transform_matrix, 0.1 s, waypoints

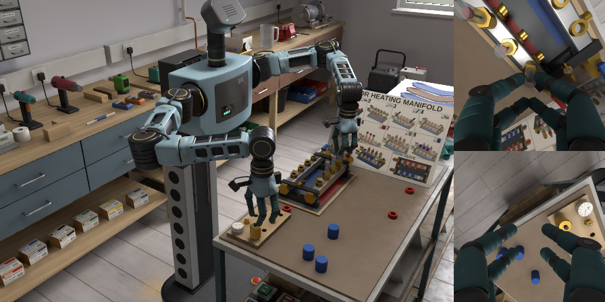R 462 -359 174, 0 1 -100, -84 54 0, 30, tips 19 -23 131, 19 23 131, -19 23 131, -19 -23 131. L 462 189 139, 0 -1 -100, -75 66 0, 8, tips 20 13 130, 19 -12 131, -19 -7 128, -19 6 129. Base. Camera 995 -1211 889, -54 71 -46, 80 60 -2
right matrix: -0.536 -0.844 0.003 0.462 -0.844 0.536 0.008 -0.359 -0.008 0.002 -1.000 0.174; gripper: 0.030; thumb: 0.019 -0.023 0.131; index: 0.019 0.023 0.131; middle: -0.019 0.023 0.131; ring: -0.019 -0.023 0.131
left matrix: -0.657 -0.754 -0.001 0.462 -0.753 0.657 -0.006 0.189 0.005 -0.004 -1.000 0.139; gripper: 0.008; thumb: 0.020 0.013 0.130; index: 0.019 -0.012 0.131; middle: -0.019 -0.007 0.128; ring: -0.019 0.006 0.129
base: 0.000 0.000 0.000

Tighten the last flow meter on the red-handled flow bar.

right matrix: -0.542 -0.841 0.003 0.464 -0.841 0.542 -0.004 -0.356 0.002 -0.004 -1.000 0.174; thumb: 0.018 -0.023 0.131
left matrix: -0.670 -0.743 0.003 0.468 -0.743 0.670 -0.001 0.199 -0.001 -0.003 -1.000 0.137; gripper: 0.000; thumb: 0.019 0.009 0.128; index: 0.019 -0.002 0.127; middle: -0.019 -0.003 0.128; ring: -0.019 0.002 0.128
